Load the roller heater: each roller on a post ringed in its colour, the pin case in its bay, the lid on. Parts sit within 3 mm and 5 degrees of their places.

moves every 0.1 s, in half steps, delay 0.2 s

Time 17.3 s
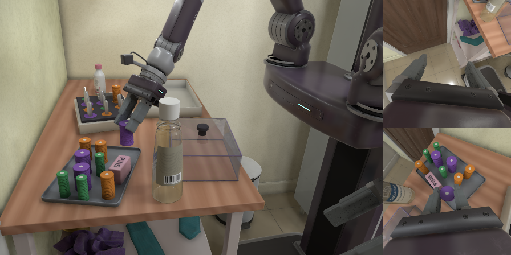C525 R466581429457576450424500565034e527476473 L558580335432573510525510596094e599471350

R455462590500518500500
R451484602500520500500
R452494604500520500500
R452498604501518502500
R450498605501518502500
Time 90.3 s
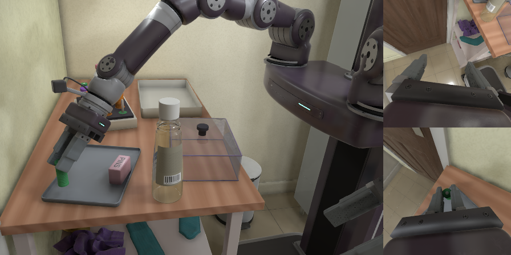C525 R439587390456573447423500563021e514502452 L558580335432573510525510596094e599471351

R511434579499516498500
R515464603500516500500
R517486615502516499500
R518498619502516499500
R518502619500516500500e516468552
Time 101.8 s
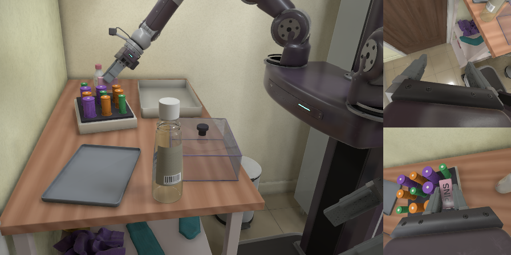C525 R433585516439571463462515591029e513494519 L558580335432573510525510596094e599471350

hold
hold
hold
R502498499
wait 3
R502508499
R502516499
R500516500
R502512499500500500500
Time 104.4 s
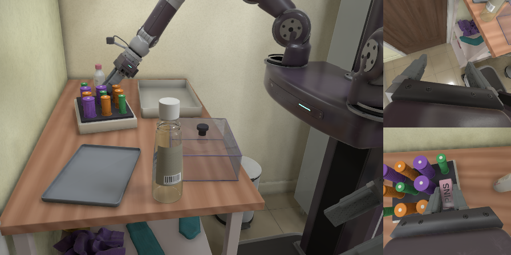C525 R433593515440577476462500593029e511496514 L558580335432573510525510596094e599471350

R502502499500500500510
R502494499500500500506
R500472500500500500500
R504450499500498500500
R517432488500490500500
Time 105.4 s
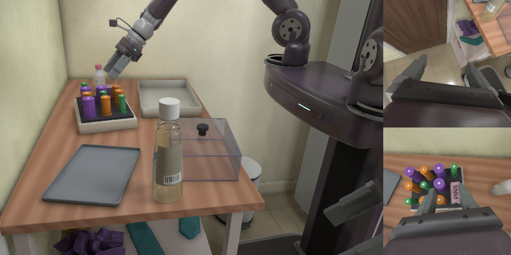C525 R441576506444577468449499586054e519479510 L558580335432573510525510596094e599471350

R582500420497460499500
R584500420500460500500
R585500421500462500500
R585500421499462498500
R585500421499460498500
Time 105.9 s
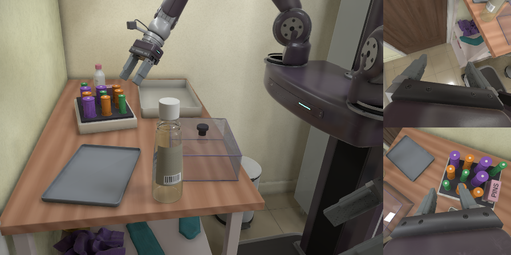C525 R463576485459577451422499562054e525473504 L558580335432573510525510596094e599471350

R585500421497460499500
R585500423497462499500
R585500423499462498500
R585500423499460498500
R586498425499460498500
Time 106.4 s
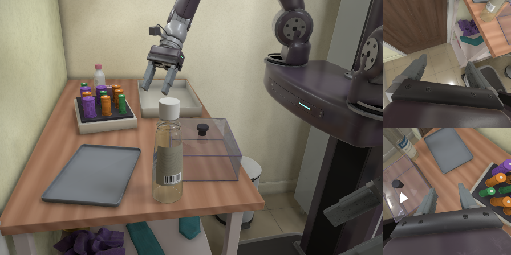C525 R485576464479577440405499532054e530469495 L558580335432573510525510596094e599471350

R586498425497462499500
R584500426497462499500
R580502432499464498500
R572504441500468500500
R552508456498478501500
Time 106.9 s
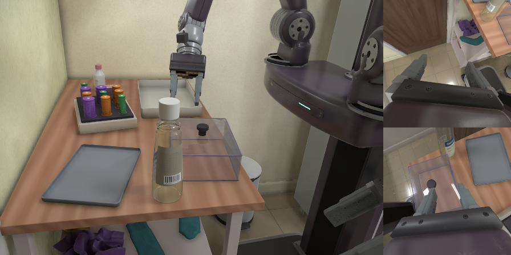C525 R507576444502577436400500497054e534467484 L558580335432573510525510596094e599471351

R533512474497490499500
R517512488
R506510498
R501508502
R501504502
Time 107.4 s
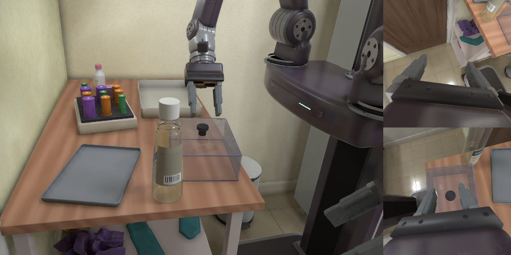C525 R517578435510577437401500484054e534469479 L558580335432573510525510596094e599471350

R501502502
hold
hold
R501498502500498500500
hold
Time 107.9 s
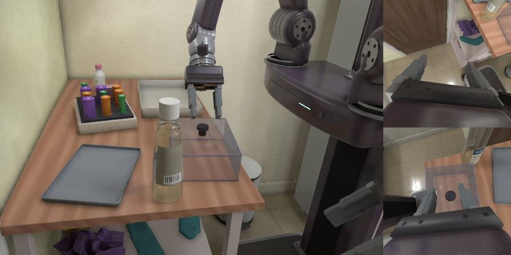C525 R517580435510577437401500484054e534470479 L558580335432573510525510596094e599472350

R501498502500500500500
hold
hold
R501500504
hold
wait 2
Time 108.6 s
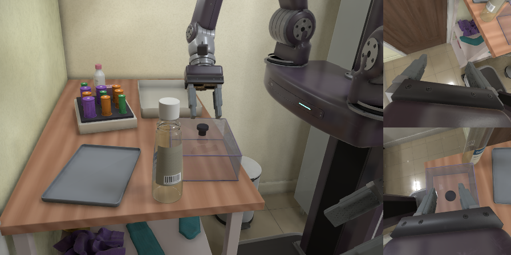C525 R517580435511577437401500484054e534470479 L558580335432573510525510596094e599472350

R499506504496484499500
R498512505491470499500
R498514505489464498500
R498514505490464495500
R499516504492472496500
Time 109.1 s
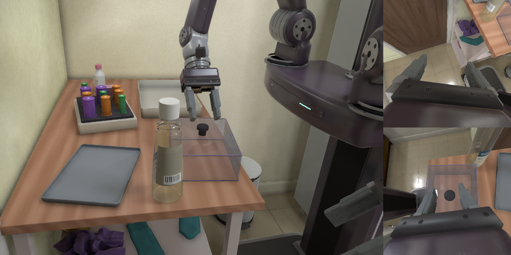C525 R517582436523573436406500466054e527474479 L558580335432573510525510596094e599471350

R501522504495480498500
R501526504496488499500
R501526502
R501516502
hold
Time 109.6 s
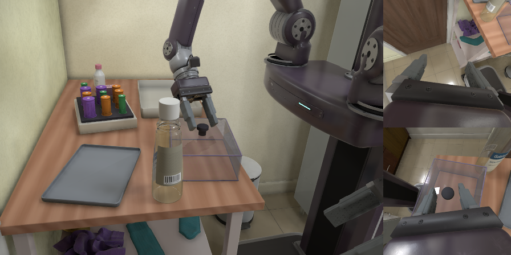C525 R516588436536569437413500451054e519483478 L558580335432573510525510596094e599471350

hold
R503498501500502500470
hold
hold
hold
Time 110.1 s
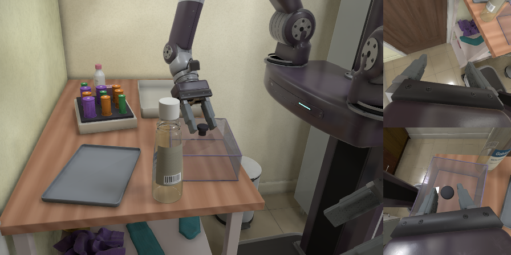C525 R516589436535569437413500451030e519483478 L558580335432573510525510596094e599472350

hold
R501500502500500500493
R501500502500500500504
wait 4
R503478501
R503452501
R503430501
R503418501500500500500
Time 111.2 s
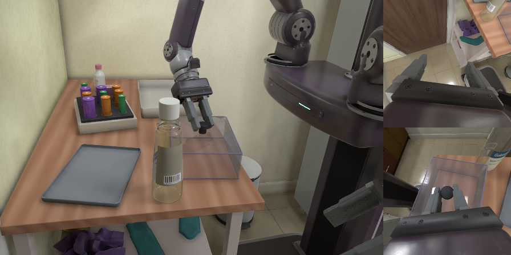C525 R516585436535570437412500452030e522480479 L558580335432573510525510596094e599472350

R498426501500510500500
R494438500498522501500
R487446500497532499500
R482450502497536499500
R472456506498536501500
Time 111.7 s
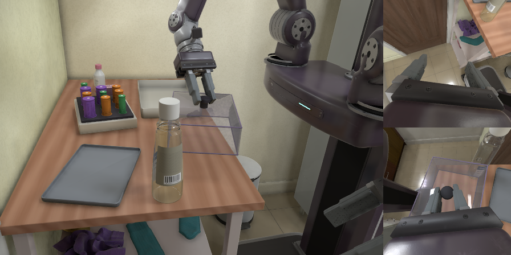C525 R515567436525570433406500466030e534466483 L558580335432573510525510596094e599472350

R466460506500536500500
R458466506500536500500
R454474508498536501500
R450484509498536501500
R448490510500536500500
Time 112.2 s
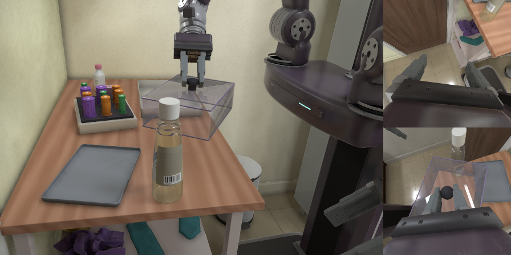C525 R504558437499570428400500501030e543460486 L558580335432573510525510596094e599471350

R446494510500536500500
R447496512498536501500
R448498514498536501500
R447496517500536500500
R447496519500538500500
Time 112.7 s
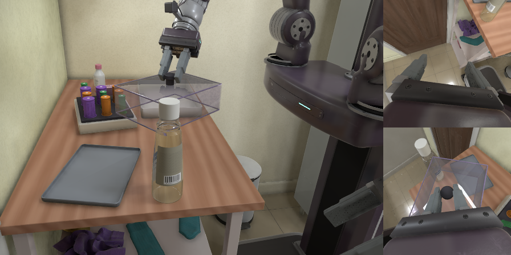C525 R489557439475569433406500535030e544460486 L558580335432573510525510596094e599471350

R449496518500538500500
R452496519498536501500
R450496522498536501500
R452496525501536502500
R454496525500536500500
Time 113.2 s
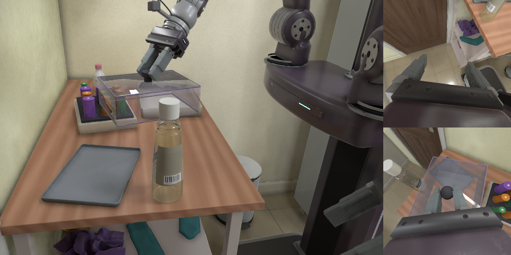C525 R475557444453570446425500566030e544461485 L558580335432573510525510596094e599471350

R454496527500536500500
R453494529499536503500
R454494533499536503500e496512495
R459496534500536500500e501518496 Le499500498
R468496528500530500500
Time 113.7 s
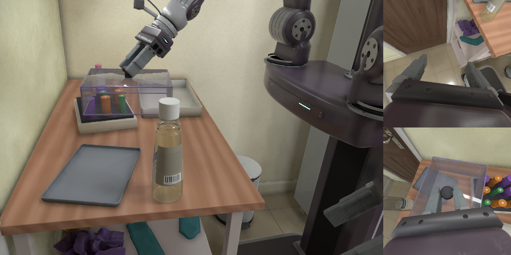C525 R462557451437569465452500588030e543464483 L558580335432573510525510596094e599471350

R476496523501524502500
R480494522501520502500
R481496524498522501500
R475496532498528501500
R472496542501534502500e511560502 Le499500498
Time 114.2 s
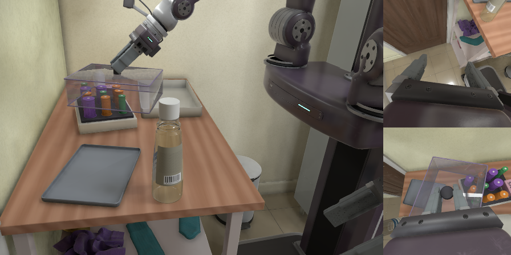C525 R454557458431570482475500597030e549477484 L558580335432573510525510596094e599471350

R469496545501536502500e492532496 Le499500496
R469496545499536503500e483522495 Le499500496
R474496547500536500500e476512493
R477494548500536500500e472504493
R477494550501536502500e470502492
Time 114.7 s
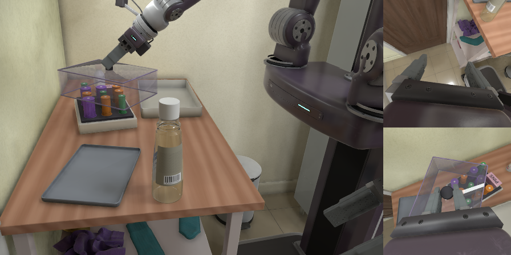C525 R446557470429570506509500600030e548487484 L558580335432573510525510596094e599471350

R479496550501536502500e468504492
R479496550500538500500e468508492
R479496550500538500500
R479496550501536502500
R481496549501536502500
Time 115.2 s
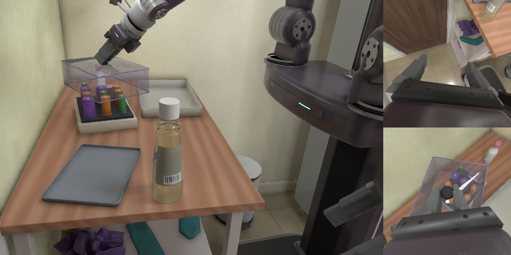C525 R440557483436570531544500590030e539489482 L558580335432573510525510596094e599471349

R482498551501536502500
R482502546501530502500
R484506538501520502500
R488510527501510502500
R496512512
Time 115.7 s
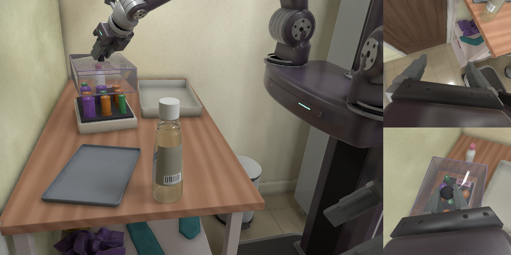C525 R435559495447570549568500573030e529494481 L558580335432573510525510596094e599471349

R501510504
hold
hold
hold
R501510502501500497500
R501526504
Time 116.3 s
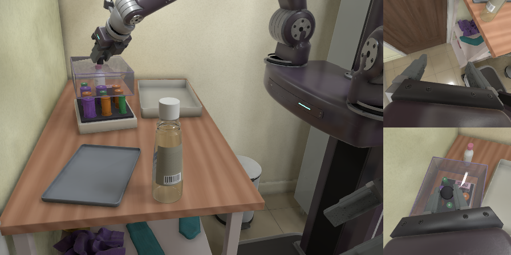C525 R434561497448569550569500573030e528496481 L558580335432573510525510596094e599471349

R501544502502500499500
R503552501
R504554501
R503544501
R502534499
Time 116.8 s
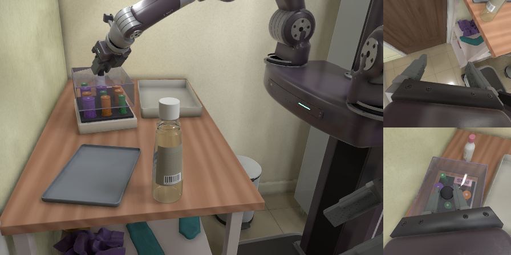C525 R434573497449569551569498572030e525502481 L558580335432573510525510596094e599471349

R503526501
R503522501
R503518501
R504514501
hold
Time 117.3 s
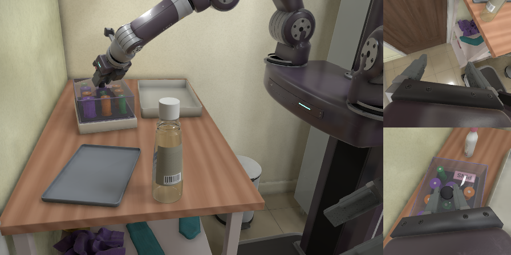C525 R434580497448569551569498572030e523507480 L558580335432573510525510596094e599471349

hold
R503508501497500497522
R503496501
R499468503
R509448501500500500540
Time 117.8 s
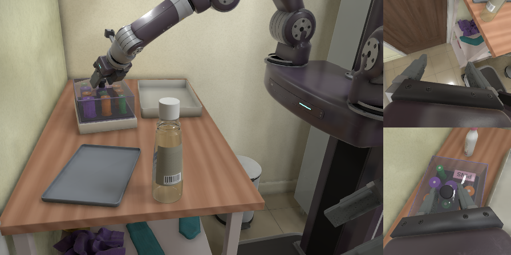C525 R434580497449569551569498572052e523507480 L558580335432573510525510596094e599471349

R537438502500500500540
R568436501500500500512
R592448502
R605468503
R605480503499502498500e575442510 Le499502509
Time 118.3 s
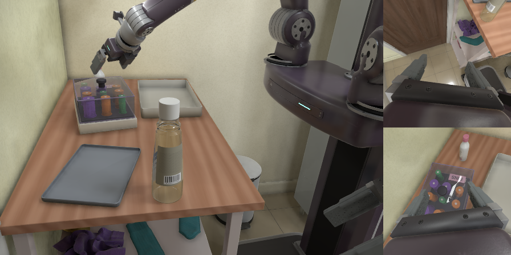C525 R446565497448569550569499573094e536493482 L558580335432573510525510596094e599471349

R596486502e560440507 Le501502510
R575490503e544454506 Le500500506
R550494504e527468503 Le501500504
R527498503
hold
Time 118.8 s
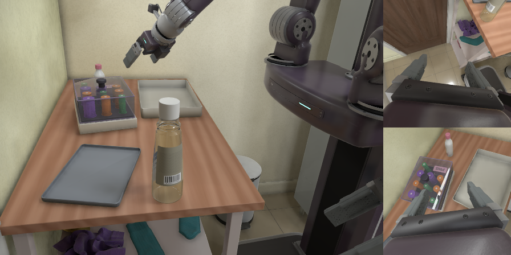C525 R468561497448569550569499573094e552481484 L558580335432573510525510596094e599472351

hold
R501500502
hold
hold
hold
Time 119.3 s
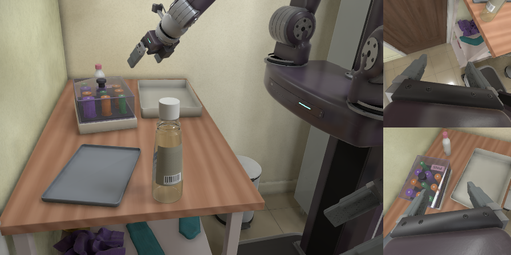C525 R469561497449569551569498572094e552480484 L558580335432573510525510596094e599472351

hold
hold
hold
hold
hold
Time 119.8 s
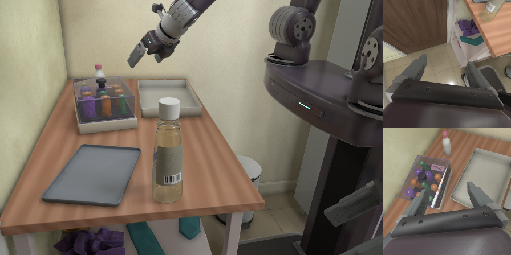C525 R469561497449569551569498572094e552480484 L558580335432573510525510596094e599472351

hold
hold
hold
hold
hold
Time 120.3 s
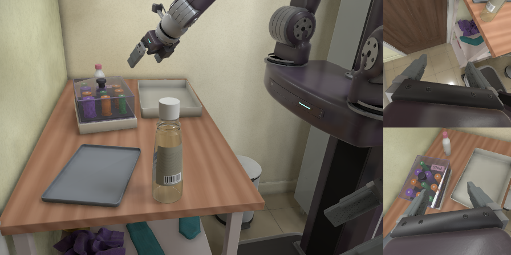C525 R469561497449569551569498572094e552480484 L558580335432573510525510596094e599472351

done
